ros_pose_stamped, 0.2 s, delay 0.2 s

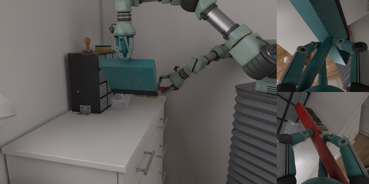R 574 257 82, 70 32 -64, -45 -50 -74, 19, tips 0 -36 146, 7 5 146, -7 4 146. L 442 555 289, 5 -6 -100, 69 -72 8, 16, tips 0 34 146, 7 -5 147, -4 -4 148. Camera -403 982 357, 84 -49 -23, -50 -87 0
right_pose: {position: {x: 0.5738, y: 0.2565, z: 0.0822}, orientation: {x: -0.822, y: 0.381, z: -0.274, w: 0.324}}
right_gripper: {position: 0.0186}
right_thumb: {thumb_x: 0.0000, thumb_y: -0.0357, thumb_z: 0.1459}
right_index: {index_x: 0.0065, index_y: 0.0048, index_z: 0.1462}
right_middle: {middle_x: -0.0069, middle_y: 0.0044, middle_z: 0.1463}
left_pose: {position: {x: 0.4418, y: 0.5552, z: 0.2890}, orientation: {x: 0.927, y: 0.373, z: 0.011, w: 0.038}}
left_gripper: {position: 0.0163}
left_thumb: {thumb_x: 0.0000, thumb_y: 0.0343, thumb_z: 0.1462}
left_index: {index_x: 0.0071, index_y: -0.0050, index_z: 0.1472}
left_middle: {middle_x: -0.0038, middle_y: -0.0039, middle_z: 0.1481}

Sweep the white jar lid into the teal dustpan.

right_pose: {position: {x: 0.5736, y: 0.2566, z: 0.0829}, orientation: {x: -0.821, y: 0.380, z: -0.275, w: 0.326}}
right_gripper: {position: 0.0040}
right_thumb: {thumb_x: 0.0000, thumb_y: -0.0240, thumb_z: 0.1427}
right_index: {index_x: -0.0075, index_y: -0.0066, index_z: 0.1353}
right_middle: {middle_x: 0.0062, middle_y: -0.0048, middle_z: 0.1381}
left_pose: {position: {x: 0.4788, y: 0.5177, z: 0.3091}, orientation: {x: 0.924, y: 0.373, z: -0.037, w: -0.074}}
left_gripper: {position: 0.0187}
left_thumb: {thumb_x: 0.0000, thumb_y: 0.0231, thumb_z: 0.1432}
left_index: {index_x: -0.0101, index_y: 0.0059, index_z: 0.1358}
left_middle: {middle_x: 0.0147, middle_y: 0.0083, middle_z: 0.1346}
